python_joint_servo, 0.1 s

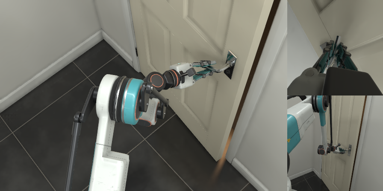R joints 9 59 158 -63 51 -64, 757 -285 975, 52 -78 -35, 74 21 64, 17. Torso joints 198. Camera -7 -197 2212, 45 10 -88, 8 -99 -8
arm.servo_j([0.152, 1.025, 2.758, -1.101, 0.885, -1.126])
arm.gripper.move(0.017)
torso.move(0.198)

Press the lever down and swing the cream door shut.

arm.servo_j([0.193, 1.037, 2.730, -1.068, 0.844, -1.211])
arm.gripper.move(0.000)
